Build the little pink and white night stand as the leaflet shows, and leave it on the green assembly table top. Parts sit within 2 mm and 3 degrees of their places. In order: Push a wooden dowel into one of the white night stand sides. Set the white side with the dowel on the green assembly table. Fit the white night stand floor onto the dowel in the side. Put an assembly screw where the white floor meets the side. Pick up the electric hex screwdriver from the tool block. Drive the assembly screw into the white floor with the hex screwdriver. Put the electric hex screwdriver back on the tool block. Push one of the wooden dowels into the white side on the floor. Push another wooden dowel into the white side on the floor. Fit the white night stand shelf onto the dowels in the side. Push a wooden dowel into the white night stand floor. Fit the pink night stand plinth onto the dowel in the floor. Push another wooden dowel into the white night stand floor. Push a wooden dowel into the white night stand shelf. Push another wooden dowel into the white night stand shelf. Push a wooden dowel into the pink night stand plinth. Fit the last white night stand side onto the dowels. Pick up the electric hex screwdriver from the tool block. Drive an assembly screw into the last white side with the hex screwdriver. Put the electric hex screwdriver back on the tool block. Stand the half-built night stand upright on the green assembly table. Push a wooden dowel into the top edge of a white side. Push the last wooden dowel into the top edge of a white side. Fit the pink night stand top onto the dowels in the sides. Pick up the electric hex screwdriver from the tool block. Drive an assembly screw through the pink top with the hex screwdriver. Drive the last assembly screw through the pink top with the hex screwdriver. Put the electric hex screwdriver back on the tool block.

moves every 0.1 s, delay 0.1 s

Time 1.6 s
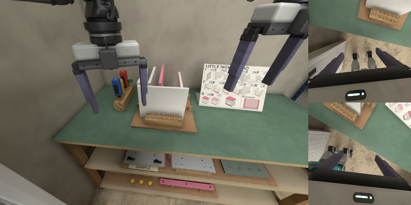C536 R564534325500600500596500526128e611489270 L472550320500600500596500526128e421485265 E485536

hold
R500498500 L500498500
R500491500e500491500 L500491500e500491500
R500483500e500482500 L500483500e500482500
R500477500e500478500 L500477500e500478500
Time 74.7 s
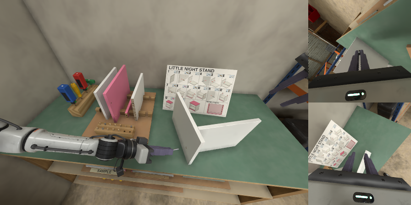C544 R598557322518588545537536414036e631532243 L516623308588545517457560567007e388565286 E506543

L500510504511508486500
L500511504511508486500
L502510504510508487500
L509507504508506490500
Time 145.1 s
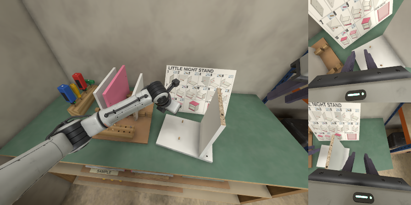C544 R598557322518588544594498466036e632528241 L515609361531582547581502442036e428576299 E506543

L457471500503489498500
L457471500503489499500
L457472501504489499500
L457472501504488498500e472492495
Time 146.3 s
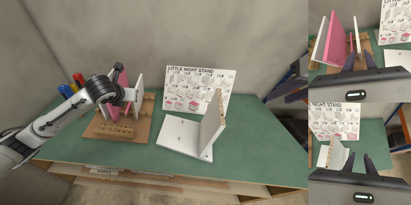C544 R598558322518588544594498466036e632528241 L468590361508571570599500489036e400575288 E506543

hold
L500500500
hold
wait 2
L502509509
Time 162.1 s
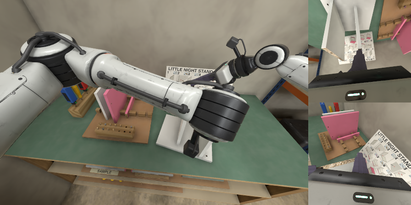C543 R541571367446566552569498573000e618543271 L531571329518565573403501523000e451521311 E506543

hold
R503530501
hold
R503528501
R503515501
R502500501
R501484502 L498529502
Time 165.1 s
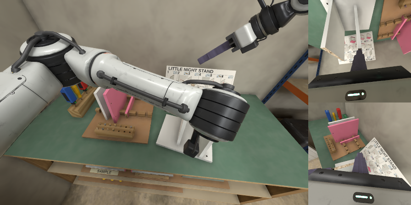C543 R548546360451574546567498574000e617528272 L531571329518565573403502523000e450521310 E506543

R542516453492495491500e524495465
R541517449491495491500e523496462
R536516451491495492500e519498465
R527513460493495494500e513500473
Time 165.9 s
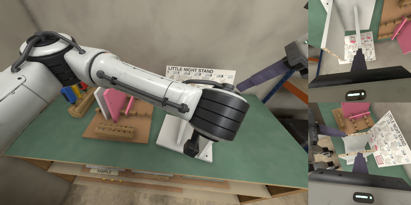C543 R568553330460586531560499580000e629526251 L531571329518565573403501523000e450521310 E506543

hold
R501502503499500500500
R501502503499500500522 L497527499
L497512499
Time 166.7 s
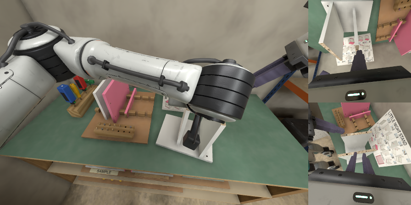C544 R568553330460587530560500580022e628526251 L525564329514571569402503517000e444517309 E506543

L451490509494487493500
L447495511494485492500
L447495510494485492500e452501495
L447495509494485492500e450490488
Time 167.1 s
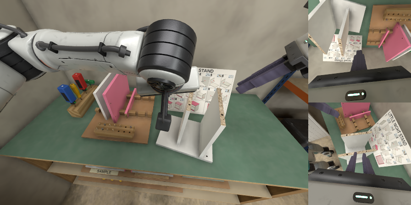C544 R568553330460587530560500580022e628526250 L502560333510576565401516496000e424518309 E506543

L447495510494485493500e451492485
L448495510494485493500e452501484
L448495510494485492500
L448495509494485492500
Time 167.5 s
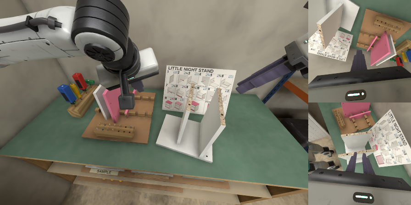C544 R568553330460587530560500580022e628526250 L479557338506580559408527473000e402517301 E506543

L448495509494485492500
L448495510494485493500
L448495510494485493500
L448495510494485492500
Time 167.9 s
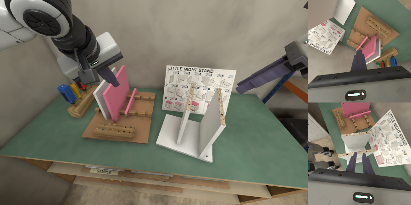C544 R568553330460587530560500580022e628526250 L453555342503586552422534447000e385521290 E506543

L450495509494485492500
L468497505496490496500
L489499502
hold
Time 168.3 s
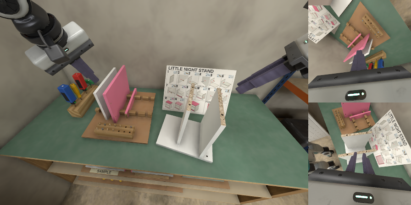C544 R568553330460587530560500580022e629526250 L442553344503588548431536437000e378524283 E506543

L501500500500500500500
hold
hold
hold
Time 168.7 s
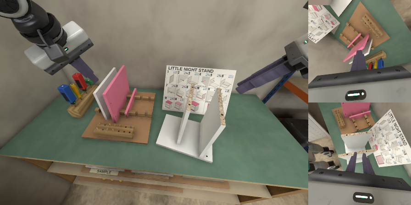C544 R568553330460587530560500580022e628526250 L442553344503588548431536437000e378523283 E506543

hold
R500499498 L501501500
R499498497 L501501501
hold
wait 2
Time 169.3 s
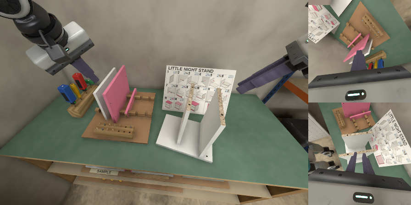C544 R568553329460587530560500580022e629526250 L443554344503588548431536437000e378524283 E506543

B500500505
B500500516
B500500531
B500500545
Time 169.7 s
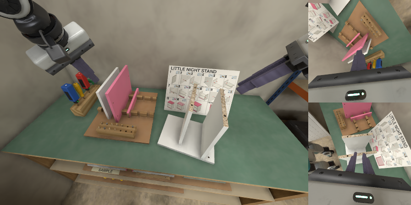C544 R568553329460587530560500580022e629526248 L442554344502588548431536437000e379523286 E506543

R498500501 L498500499 B500500556
B500500565
R499500500500499500500 B501500570
B501500572
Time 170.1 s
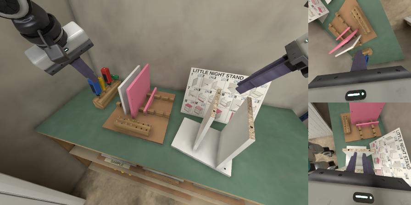C544 R568553330460587529559500581022e628526251 L442553344503588548431536437000e378524283 E506543

B501500570
B500500566
B500500558
B500500548
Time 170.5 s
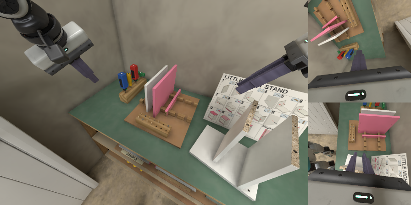C544 R568553330460587529559500581022e629526248 L442553344503588548431536437000e379524285 E506543

R501500500 B501500535
B500500521
R502500500 L501500501
R502500499500501500500 L502500500
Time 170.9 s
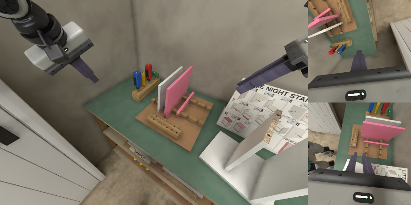C544 R568553330460587529559500581022e629526250 L442554344503588548431536437000e378524283 E506543

hold
hold
hold
hold
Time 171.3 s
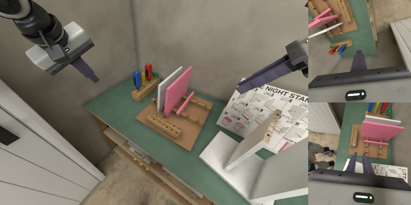C544 R568553330460587529559500580022e629526250 L443554344503588548431536437000e378524284 E506543

hold
R487517506499500499500
R473535512498500498500
R467542514498500497500
R468540514499500497500
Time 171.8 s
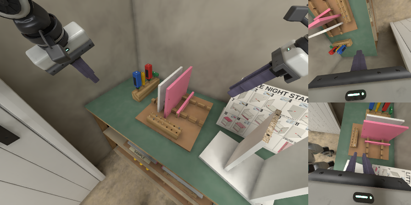C544 R561563333462588527559501580022e626528257 L443554344502588548431536437000e378524284 E506543

R469540513499499498500
R468540513499499498500e485509525
R468540514498500498500e482508527
R469540514498500498500e480510527
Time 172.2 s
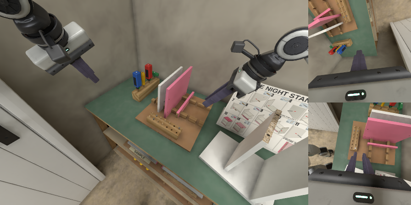C544 R547581339465590525559500581022e619532269 L443554344502588548431536437000e378523284 E506543

R469541513499500497500e478511526
R469541513499500497500
R469539514499500498500
R469540513499500498500
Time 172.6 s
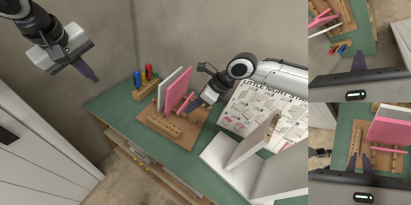C544 R533599345469592522559500581022e608538280 L443554344502588548431536437000e378524284 E506543

R469540513499500498500
R471539513499500498500
R480533509499500498500e475512514
R490526505
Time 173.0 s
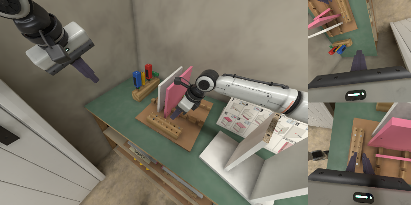C544 R520616350472594519558501581022e595545289 L443554344502588548431536437000e378523283 E506543

R496515502
hold
R500500501
hold
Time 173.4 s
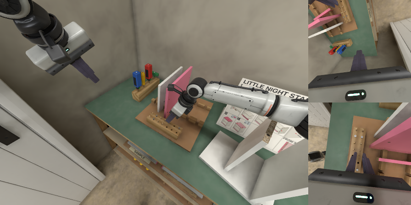C544 R518621351472594520558500581022e593547289 L443554344503588548431536437000e378524284 E506543

R501500500
hold
hold
hold
R500508499
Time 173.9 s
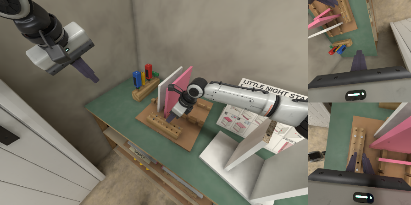C544 R518621351472594520558500581022e593547289 L443554344503588548431536437000e378524283 E506543

R501515499
R501515499
R500509500
R499505500
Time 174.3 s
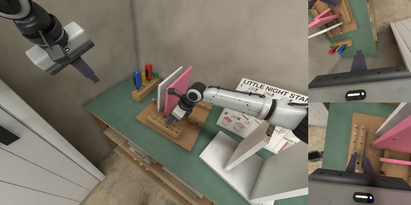C544 R518627351472594520558500581022e593550289 L443554344503588548431536437000e378524283 E506543

hold
hold
R500500500500500500478
hold
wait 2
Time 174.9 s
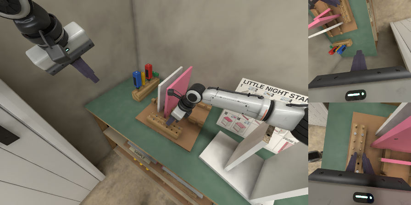C544 R518628351472594520558500581007e593550289 L443554344503588548431536437000e378524283 E506543

hold
hold
R500498500
R500487500
R500475500
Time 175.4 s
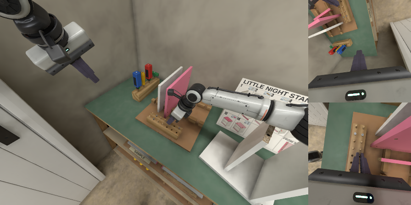C544 R518627351472594519558500581006e593549289 L443554344503588548431536437000e378524283 E506543

R501467500
R501462500e503479502
R500457500e502477502
R499454499e502478501
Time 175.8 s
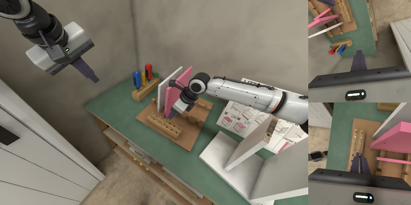C544 R518609351472594520558500581006e595541289 L443554344503588548431536437000e378524283 E506543

R499454499e501477501
R500454500
R500453501
R500456500
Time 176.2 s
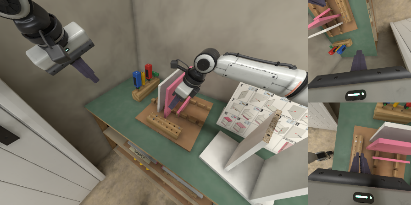C544 R518591351472594520558500581006e595531290 L443554344503588548431536437000e378524283 E506543

R500473500
hold
hold
hold
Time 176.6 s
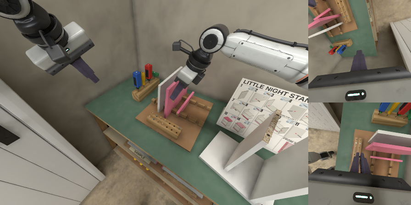C544 R518581351472594520558500581006e594528290 L443554344503588548431536437000e378524284 E506543

B500500499
B500500492
B500500479
R501500500 B500500465
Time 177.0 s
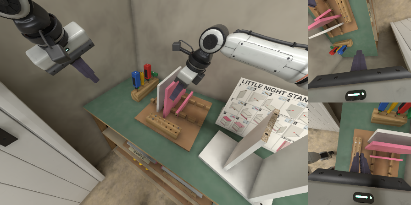C544 R518581351473594520558500581006e594528290 L443554344503588548431536437000e378524283 E506543

R502500500 L502500500 B500500452
B500500441
R501500500500501500500 L501500501 B500500433
B500500429
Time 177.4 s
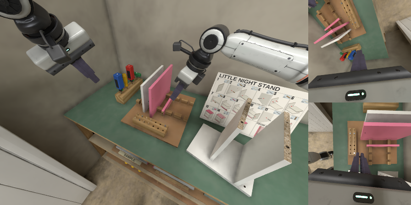C544 R519581351472594520559500581006e594528290 L443554344503588547431536437000e378524284 E506543

R501500499 L501500500 B500500429
B500500431
B500500436
R499500500 B500500444
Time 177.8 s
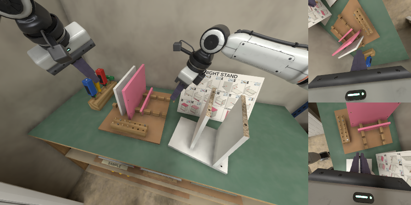C544 R519581350472594520559500581006e595528289 L443554344502588547431536437000e378523284 E506543

B500500456
L499500500 B500500469
R499500500 L498500499 B500500484
R498500500 L498500499
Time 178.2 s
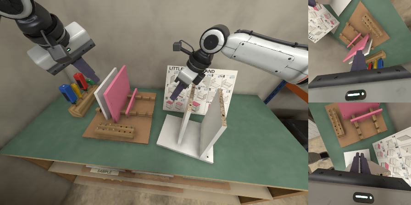C544 R519581350472594520559500581006e594529289 L443554344502588547431536437000e378524284 E506543

hold
L499500500
R500500501500499500500
hold
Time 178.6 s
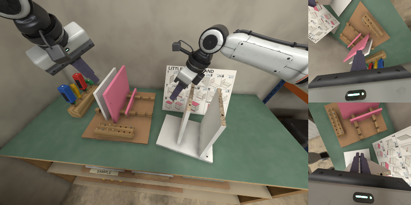C544 R518581351473594520559500581006e594528290 L443554344503588548431536437000e378524284 E506543

R500500500500500500500
hold
hold
R502486481499499501500
R504472462498498502500
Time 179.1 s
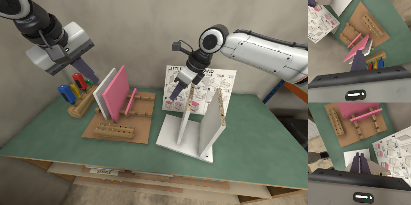C544 R519579347472594519558501581006e596528288 L443554344503588547431536437000e378524283 E506543

R506466454498498503500
R506467454497497503500
R508467455497497502500e520486482
R511467456497497502500e520484480
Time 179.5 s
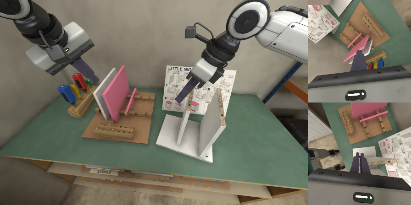C544 R522562325467593516555505583006e606522281 L443554344503588547431536437000e378524283 E506543

R519469458498496502500
R527472461498495501500
R537476468499494500500
R544480475500494499500
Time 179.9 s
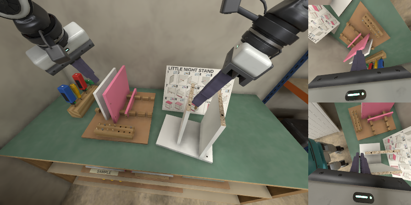C544 R533552312465593513549507587006e616520269 L443554344503588548431536437000e378524283 E506543

R550485482500494499500
R553490487501494498500
R555495490501494497500
R555500492502494497500e517507465
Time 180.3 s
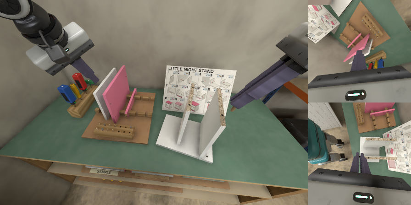C544 R555547305466593512542504591006e626523255 L443554344503588548431536437000e378524283 E506543

R551512495502494498500
R544526496502494498500
R527540499501496498500
R510549502501498498500
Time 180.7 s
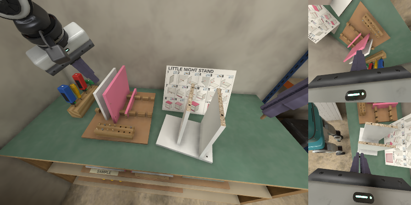C544 R573561304467594511534501594006e632529240 L443554344503588548431536437000e378524283 E506543

R498553503
R492554504
R489554505
R488553505
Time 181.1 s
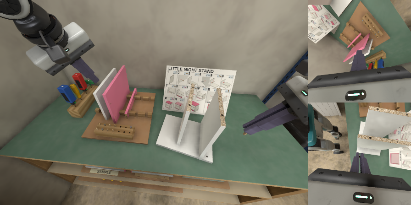C544 R571582305468594511533500594006e633535237 L443554344503588548431536437000e378524283 E506543

R488553505
R488553504e499507506
R488553504e498508508
R488552505
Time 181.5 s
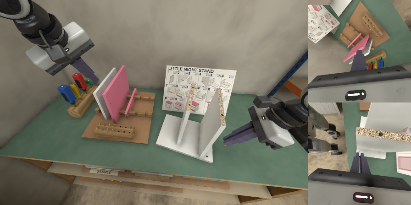C544 R565605307468594511533500594006e632539240 L443554344503588548431536437000e378524284 E506543

R489553504
R490550504
R493540503
R497527501
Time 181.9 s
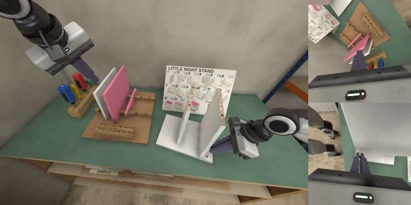C544 R561628309468594511533500594006e630546245 L443554344503588548431536437000e378524283 E506543

R500514500
R500506500
R500502500500499500500
R500500500
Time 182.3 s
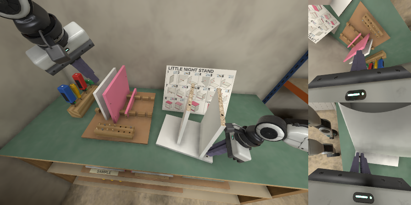C544 R561631309468594512533500594006e629547246 L443554344503588548431536437000e378524283 E506543

hold
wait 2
E498500
E482500
E455500
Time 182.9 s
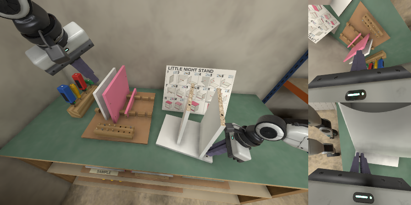C544 R558631311467594510529500596006e629547251 L438554342501588548434536435000e376524279 E503543

E431500
E424500
E440500
hold
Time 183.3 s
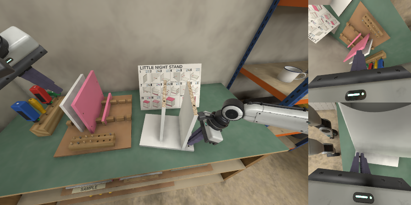C544 R533631325466594500500500600006e618547288 L409554321487588546455536418000e368524242 E487543

hold
hold
hold
hold
hold
